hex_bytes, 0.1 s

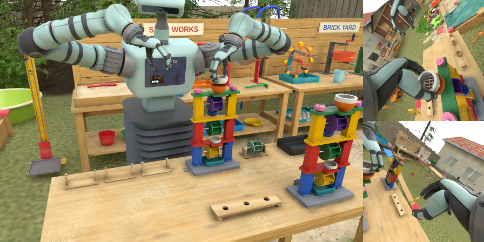R -59 159 858, 36 93 3, 72 -26 -64, 38, tips 12 14 104, 18 65 105, 3 65 105. L 137 218 986, 0 100 -1, 67 0 75, 52, tips 12 -5 105, 18 -70 105, 3 -70 105. Base. Camera 594, 0 37 93, 100 -1 0

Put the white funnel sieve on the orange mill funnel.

80080080080080080085C8008008008008008008008008007FB7F3817808811800877800800800800800800800800800800800800
